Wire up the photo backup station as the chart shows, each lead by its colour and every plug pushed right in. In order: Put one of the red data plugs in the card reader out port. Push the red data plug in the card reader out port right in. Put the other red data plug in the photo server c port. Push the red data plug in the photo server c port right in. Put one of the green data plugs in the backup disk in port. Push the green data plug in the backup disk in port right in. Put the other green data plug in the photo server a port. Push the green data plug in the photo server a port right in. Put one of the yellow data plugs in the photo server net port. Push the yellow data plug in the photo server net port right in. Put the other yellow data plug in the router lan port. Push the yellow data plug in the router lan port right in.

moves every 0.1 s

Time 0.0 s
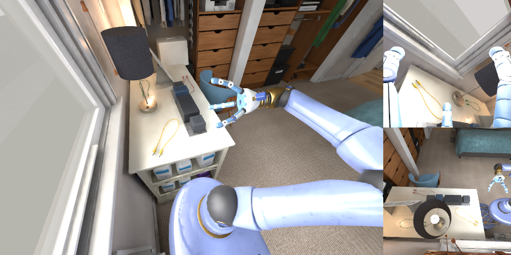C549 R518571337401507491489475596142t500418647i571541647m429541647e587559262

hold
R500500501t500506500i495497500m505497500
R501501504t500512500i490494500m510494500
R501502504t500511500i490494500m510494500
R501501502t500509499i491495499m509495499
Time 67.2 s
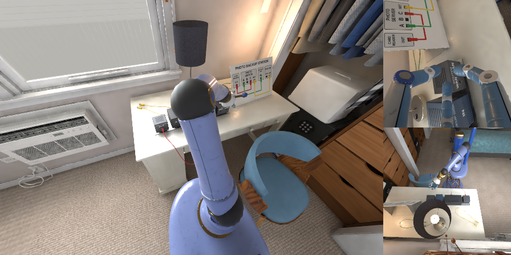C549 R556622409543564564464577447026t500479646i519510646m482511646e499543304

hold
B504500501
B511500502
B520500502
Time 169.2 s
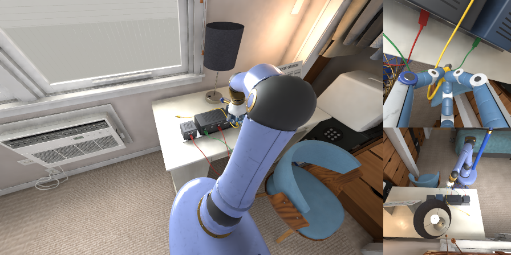C549 R559626371525597509593474525003t500487644i503502641m490507644e535535291

R502503502489505515500
R502503502489505515500
R502504501489505515500
R502504501489505515500
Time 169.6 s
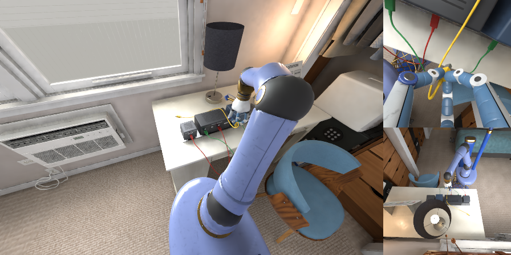C549 R559628371500599489598502519003t500487644i503502641m490507644e544540300

R502504502490505515500
R502504502491505516500
R501505501495505516500
R501506500499506517500
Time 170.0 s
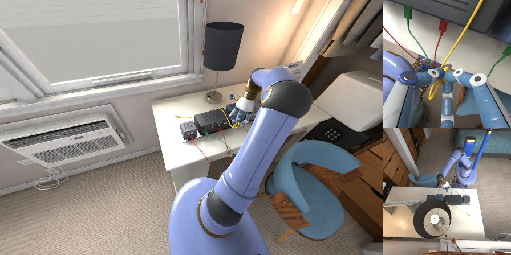C549 R559630372476595480596526511003t500487644i503502641m490507644e553547308

R502506499502506517500
R502506499503506518500
R502506499504506518500t499513493i493496495m515486488
R502506500505507518500
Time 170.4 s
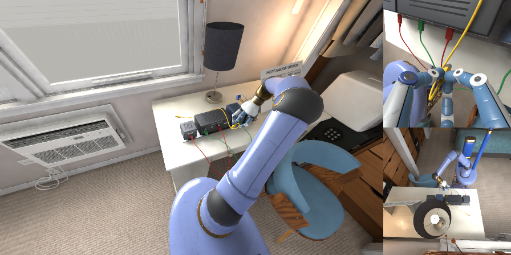C549 R559632372454588485588547505003t500487644i503502641m490507644e562551308

R501507500505507518500
R501507499504507518500
R501506499504506517500
R501507499505506517500
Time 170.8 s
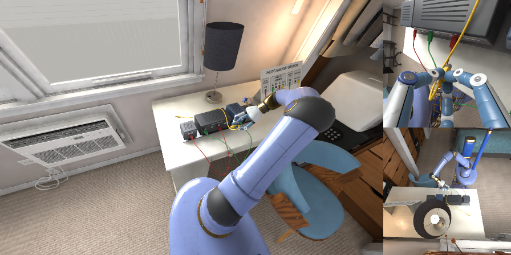C549 R559634372430571497571570500003t500487644i503502641m490507644e571555306

R501508499506507517500
R501508499508508515500
R501508499510509513500t499513493i494496496
R501508499512509511500
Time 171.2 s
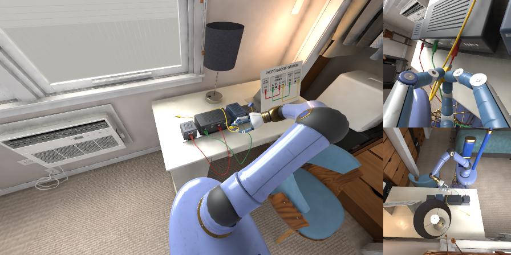C549 R559637372417554514554584503003t500487644i503502641m490507644e579560302

R500509498513510510500
R499510498513510509500e518508479
R500509498514510509500t499514492
R500509499514511509500
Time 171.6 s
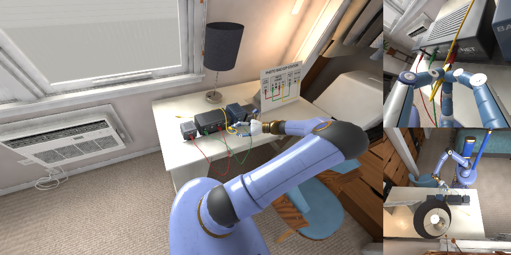C549 R559641372414537536543589513003t500487644i503502641m490507644e587564294

R500510499513511509500
R500510499513510508500t499514493
R500510498514510508500t499514493i495496497
R499509499513510508500t499514493
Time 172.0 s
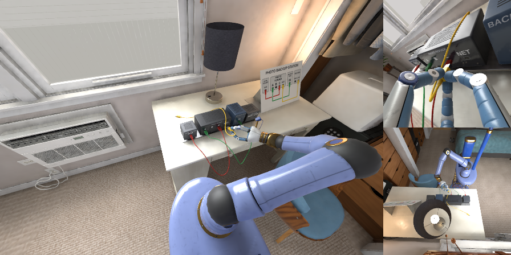C549 R559644372417520552536590523003t500487645i503502641m490507644e595572286

R499508499511508507500t499514492
R499506500508506505500
R499506502505504503500
R498507505502502502500
